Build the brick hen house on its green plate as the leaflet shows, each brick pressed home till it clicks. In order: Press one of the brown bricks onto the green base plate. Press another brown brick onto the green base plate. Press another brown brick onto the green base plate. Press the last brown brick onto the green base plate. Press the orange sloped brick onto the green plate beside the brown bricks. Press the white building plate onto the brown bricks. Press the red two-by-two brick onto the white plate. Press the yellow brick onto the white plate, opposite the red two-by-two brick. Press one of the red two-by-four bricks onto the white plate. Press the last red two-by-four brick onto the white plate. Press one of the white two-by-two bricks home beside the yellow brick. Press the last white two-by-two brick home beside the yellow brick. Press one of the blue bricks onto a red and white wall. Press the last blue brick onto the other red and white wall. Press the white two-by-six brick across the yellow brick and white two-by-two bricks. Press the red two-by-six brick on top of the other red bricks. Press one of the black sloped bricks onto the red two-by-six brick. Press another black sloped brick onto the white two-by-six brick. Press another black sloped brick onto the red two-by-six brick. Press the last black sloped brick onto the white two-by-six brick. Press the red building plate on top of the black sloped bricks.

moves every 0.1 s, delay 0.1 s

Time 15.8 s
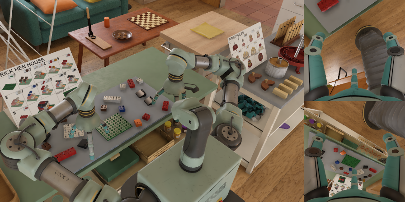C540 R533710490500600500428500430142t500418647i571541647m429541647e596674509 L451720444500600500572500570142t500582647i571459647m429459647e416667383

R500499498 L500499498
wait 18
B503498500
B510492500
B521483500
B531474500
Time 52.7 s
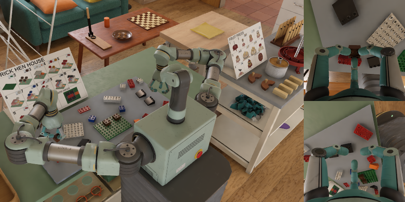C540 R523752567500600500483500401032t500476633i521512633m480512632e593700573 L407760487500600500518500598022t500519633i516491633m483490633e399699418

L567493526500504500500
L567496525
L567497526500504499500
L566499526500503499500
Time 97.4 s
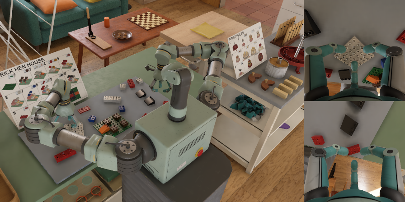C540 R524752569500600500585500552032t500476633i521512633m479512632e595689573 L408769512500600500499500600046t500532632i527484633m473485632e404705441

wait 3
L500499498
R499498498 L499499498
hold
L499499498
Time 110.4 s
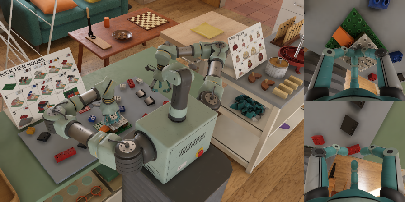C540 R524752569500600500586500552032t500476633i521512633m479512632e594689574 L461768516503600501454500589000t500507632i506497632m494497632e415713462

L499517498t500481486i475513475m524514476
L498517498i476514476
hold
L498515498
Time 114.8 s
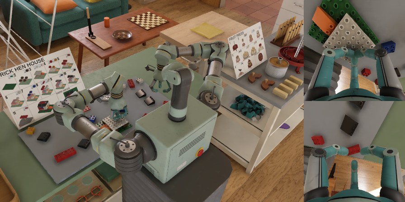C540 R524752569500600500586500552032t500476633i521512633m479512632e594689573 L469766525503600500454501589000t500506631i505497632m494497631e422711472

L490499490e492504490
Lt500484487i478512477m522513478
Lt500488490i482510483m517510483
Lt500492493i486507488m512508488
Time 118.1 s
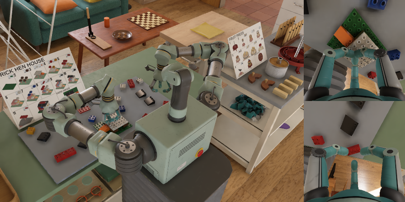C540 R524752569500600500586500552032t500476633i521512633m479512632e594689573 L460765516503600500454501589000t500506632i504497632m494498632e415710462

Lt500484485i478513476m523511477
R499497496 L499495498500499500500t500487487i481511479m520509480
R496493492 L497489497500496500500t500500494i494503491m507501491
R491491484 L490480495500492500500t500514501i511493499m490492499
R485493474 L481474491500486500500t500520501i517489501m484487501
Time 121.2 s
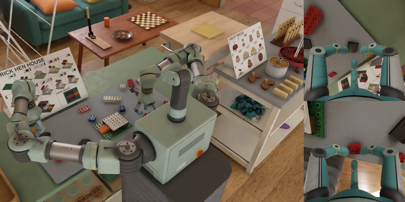C540 R505766538500600500586500552032t500476633i521512633m479512632e562696578 L378752485500600500411500455033t500524632i521488632m479488633e400703418

hold
hold
R503506501
R504512502500499500500
R504515501
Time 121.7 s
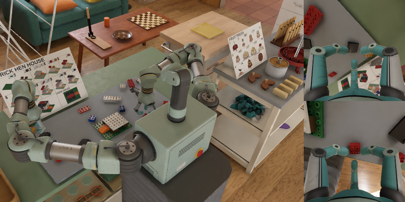C540 R506767538500600500586500552032t500476633i521512633m479512632e562696578 L378752485500600500411500455033t500524632i521488632m479488633e400703418

R503512500
R501508499
R501504499
R501502499
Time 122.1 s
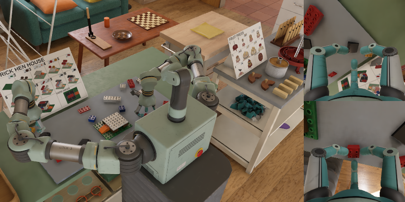C540 R506772538500600500585500553032t500476633i521512633m479512632e563699578 L378752485500600500411500455033t500524632i521488632m479488633e400703418

R501500500
hold
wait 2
Rt500505500i496497500m504498500
R501499499
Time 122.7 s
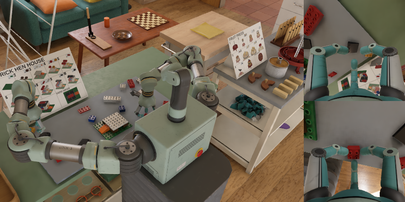C540 R506772538500600500585500553032t500476633i521512633m479512632e563700578 L378752485500600500411500455033t500524632i521488632m479488633e400703418

Ri496498500m504498500
Rt500503500i495498500m504498500
R500499499t500503500i495498500m504498500
Rt500500499i497499498m502499499
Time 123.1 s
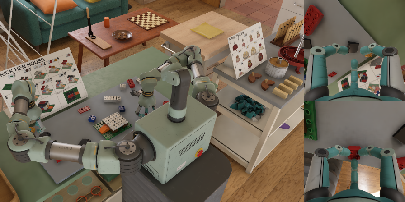C540 R506772538500600500585500553023t500481633i517510633m483510633e563700578 L378752485500600500411500455033t500524632i521488632m479488633e400703418

Rt500501498i495497496m505497497
R501500499m505497496
Rt500503498m506498496
Ri494497497m506497496
Rt500504497i494497496m507497495
Ri493496496m508497495
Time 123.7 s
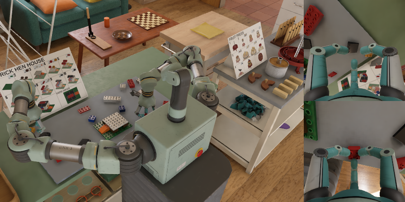C540 R506772538500600500585500553023t500480632i516509632m483509633e562700578 L378752485500600500411500455033t500524632i521488632m479488633e400703418

R501498500t500505497i492496495m508496494
R501497500t500506497m509496494
R501492500i491495494m510495493
R501487499
R497479498500502500500t500507496i489494493m511494492
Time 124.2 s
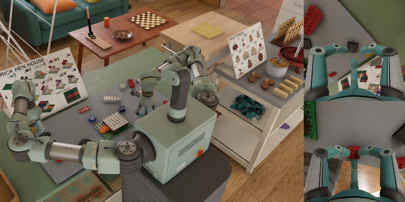C540 R506772538500600500585500553023t500480632i516509632m483509632e563699578 L378752485500600500411500455033t500524632i521488632m479488633e400703418

R490472496500504500500
R477468493500507500500t500509495i488494492m513494491
R463470489500510500500i487493492m513493491
R451476485500512500500i486493491m514493490
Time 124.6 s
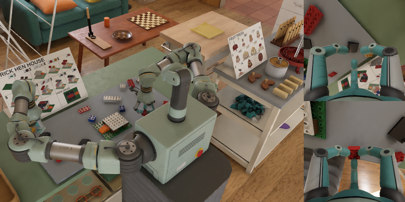C540 R502762537500600500588500548022t500480632i517509632m483509632e556693577 L378752485500600500411500455033t500524632i521488632m479488633e400703418

R445484483500514500500
R445491484500514500500
R450498485500513500500
R459502488500511501500
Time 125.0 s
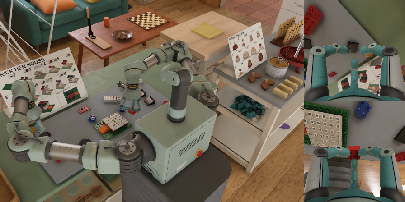C540 R483757532501600500594499533022t500480632i516509632m483509632e537691571 L378752485500600500411500455033t500524632i521488632m479488633e400703418

R470506491500509501500
R481507494500506501500
R491506497500504501500
R497504499
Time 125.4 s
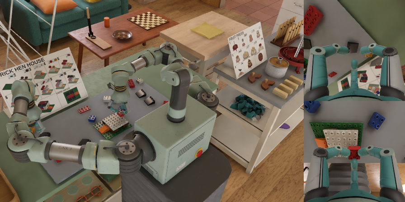C540 R472759529501600500597500523022t500480632i516509632m483509632e530693569 L378752485500600500411500455033t500524632i521488632m479488633e400703418

hold
hold
hold
R502502500501501502500
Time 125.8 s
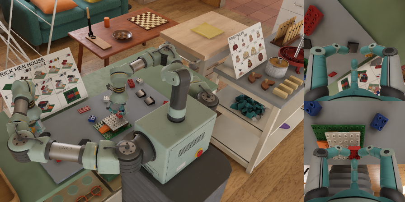C540 R471760528500600500598500522022t500480632i516509632m483509632e529694568 L378752485500600500411500455033t500524632i521488632m479488633e400703418

R502505500502502503500
R502507500
R502505500
R502503500
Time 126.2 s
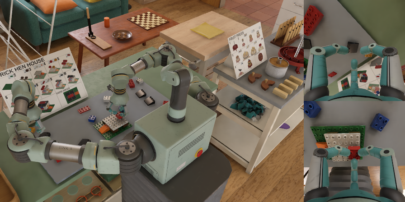C540 R471762528497600501598502520022t500480632i516509632m483509632e529696569 L378752485500600500411500455033t500524632i521488632m479488633e400703418

hold
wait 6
R502498499
R502499499
hold
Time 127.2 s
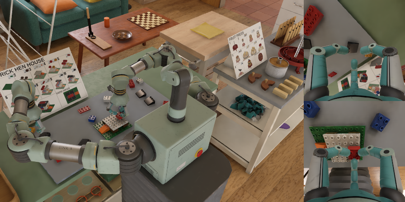C540 R471763528497600501598502520022t500480632i516509632m483509632e529696569 L378752485500600500411500455033t500524632i521488632m479488633e400703418

R502500500
R502501500
hold
R501502500
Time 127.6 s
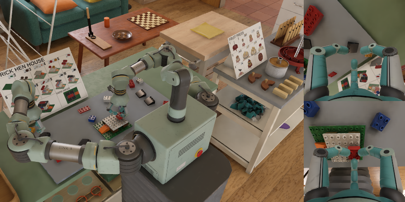C540 R472763528497600501598502520022t500480632i516509632m483509632e530696569 L378752485500600500411500455033t500524632i521488632m479488633e400703418

R501505500
R501509500
R502511500
R502513500
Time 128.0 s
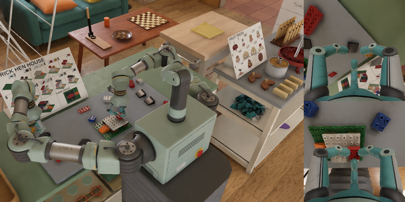C540 R472764528497600502598503520023t500480632i517508632m483510632e529697569 L378752484500600500411500455033t500524632i521488632m479488633e400703418

R502512500
R501512500
R502512500
R502511500
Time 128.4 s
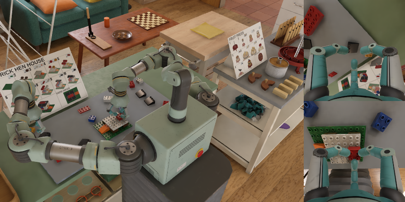C540 R472765528496600502598503520023t500480631i517509631m483510631e530698569 L378752484500600500411500455033t500524632i521488632m479488633e400703418

R502508500
R502505500
R502502500
R502500500
R502499500
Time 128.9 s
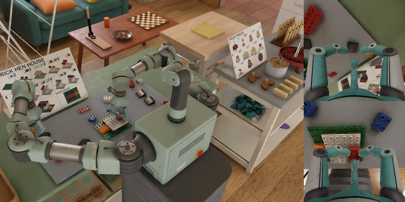C540 R472765528497600502598503520023t500480631i517509631m483510631e529697569 L378752485500600500411500455033t500524632i521488632m479488633e400703418

Rt500510495i486492491
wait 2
Rt500505497i492496496m507496496 L499496503
Rt500500499i499500500m501500500 L494495508
R501499500t500498500i501501500m499501500 L487496516
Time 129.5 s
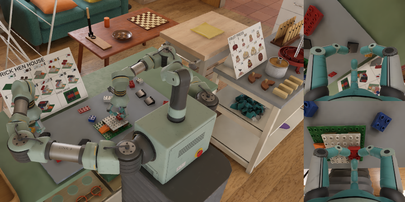C540 R472764528497600502598502520023t500480632i517509632m483510632e529697569 L378752485500600500411500455033t500524632i521488632m479488633e400703418

R501496500t500497500i503502500m497502500 L480501523
R502490500500501500500t500497500m497502500 L475509529500500501500
R504482502500502500500t500497500i503502500 L472517532
R511474507499506500500 L475524528
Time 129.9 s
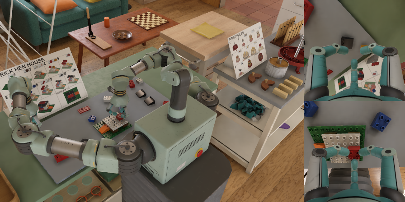C540 R472763528497600502598502520028t500478632i519510632m481511632e529696569 L371753492501600500411501455032t500524632i521488632m479488633e401702428

R521469514499511500500 L480527523
R534469524499517500500t500500501i501501501m499500501 L488526514
R545472532500521499500 L494522508
R552479538500523499500 L499514503
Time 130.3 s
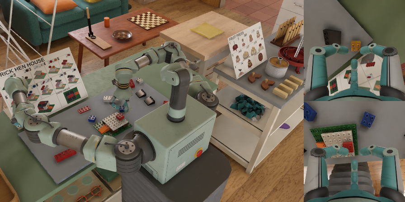C540 R479753534498600501600502506031t500476632i520511632m480512632e542690573 L363763501501600500411500455032t500524632i521488632m479488633e406706445

R555484540500524499500 L501508500
R555490541499524499500
R555493542499524499500 L502500499
R555497542499523499500
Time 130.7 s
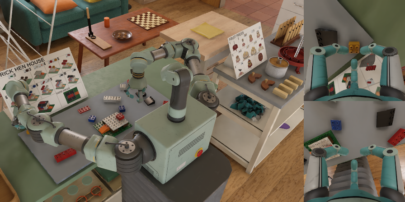C540 R495748546498600501598502481032t500476633i521512633m479512633e560689576 L362766501500600500411500455032t500524632i521488632m479488633e406708445

R554500541500523499500
R550503537500522499500
R545506532500520499500
R534508525500517499500
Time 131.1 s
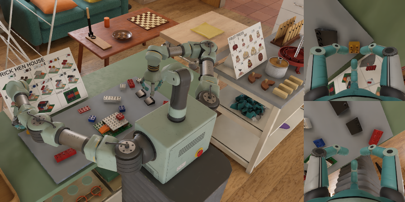C540 R514748561499600500589501454032t500476633i521512633m479512633e583691576 L362766502500600500411500455032t500524632i521488632m479488633e406708445

R525509518500513500500
R514508510500509500500
R507506504500505500500
hold
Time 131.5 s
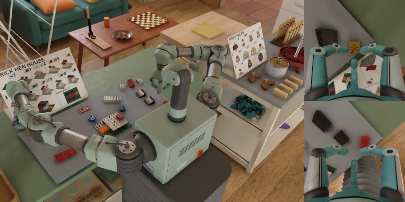C540 R524752569499600500579500438032t500476633i521512633m479512633e595695574 L362766502500600500411500455032t500524632i521488632m479488633e406708445

R500500499
hold
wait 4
R500498498 L502499498
hold
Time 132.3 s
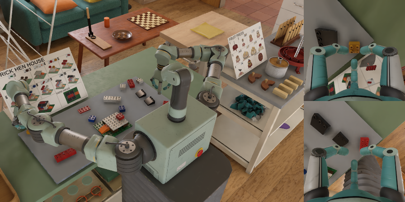C540 R524752569500600500578500438032t500476633i521512633m479512633e595695574 L362766502500600500411500455032t500524632i521488632m479488633e406708445

hold
hold
L502505499
L502511499
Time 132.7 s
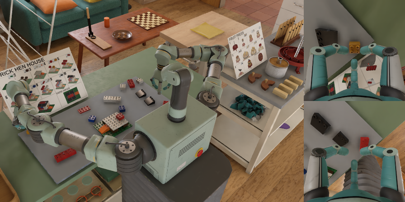C540 R524752569500600500578500438032t500476633i521512633m479512633e595695574 L363766502500600500411500455032t500524632i521488632m479488633e406708445

L502514499
L501512499
L501508499
hold
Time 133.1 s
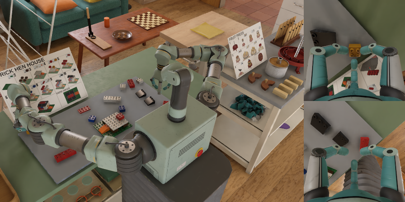C540 R524752569500600500578500438032t500476633i521512633m479512633e595695574 L363771502500600500411500455032t500524632i521488632m479488633e406710445

L502502499
hold
hold
hold
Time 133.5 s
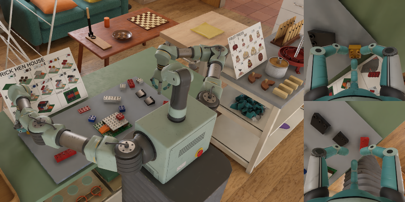C540 R524752569500600500578500438032t500476633i521512633m479512633e595695574 L363772502500600500411500455032t500524632i521488632m479488633e406711445

L501498498t500497500i496502500m504502500
Lt500496500m504503500
Lt500496500i496502500m504503500
Lt500496500i496502500m504503500
Li496502500m505503500
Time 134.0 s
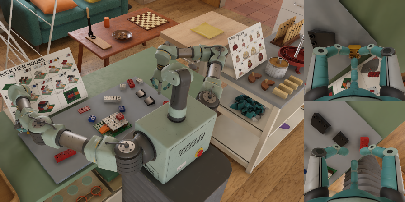C540 R524752569500600500578500438032t500476633i521512633m479512633e595695574 L363772502500600500411500455023t500520632i517490633m483490633e406711445

Lt500502500i498501500m501500500
Lt500498498i495503497m506503496
Lt500493495i490506492m511506491
Lt500490493i486508489m515508488
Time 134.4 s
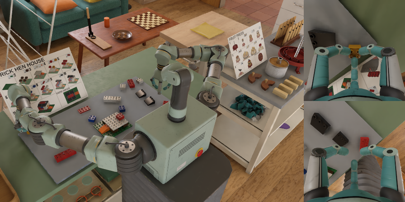C540 R524752569500600500578500438032t500476633i521512633m479512633e595695574 L363772502500600500411500455022t500520632i516491633m484491633e406711445

Lt500490494
Lt500493496i490505493m511506492
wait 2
L501498499
L501495498
L501489498
L503482499500501500500
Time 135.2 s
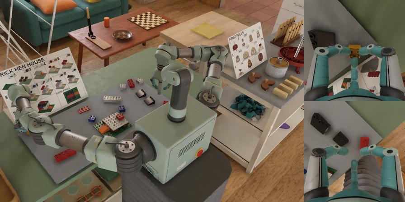C540 R524752569500600500578500438032t500476633i521512633m479512633e595695574 L363771502500600500411500455022t500520632i517491633m484491633e406711445

L512474500500504500500
L523469502500507500500
L540469503500510500500
L552472505500512500500
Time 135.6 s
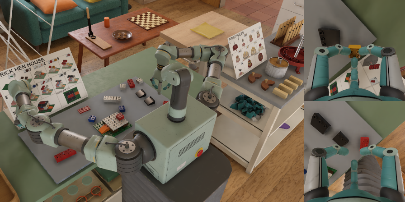C540 R524752569500600500578500438032t500476633i521512633m479512633e595695574 L366764502500600500409500459022t500520632i517491633m484491633e405707443

L561477507500513499500i489506493e495496488
L564482508500514499500t500491495i488506492m513507491
L566486509500514499500t500490494i486507490m514508489
L566489508500513499500
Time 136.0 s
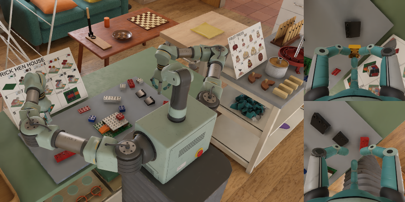C540 R524752569500600500578500438032t500476633i521512633m479512633e595695574 L385756505499600500404499473022t500520632i517491633m484491633e403704437

L566491508500513499500
L566493508500513499500
L566495508500514499500
L566496508500513499500
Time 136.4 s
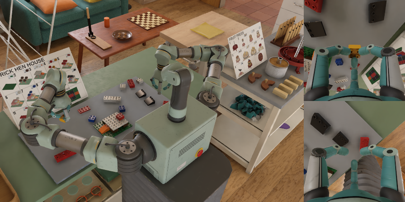C540 R524752569500600500578500438032t500476633i521512633m479512633e595695574 L411753509499600500400499491022t500520632i516491633m484491633e404704440

L566497508500513499500
L566498508500513500500
L566500508500514500500
L565502508500514499500
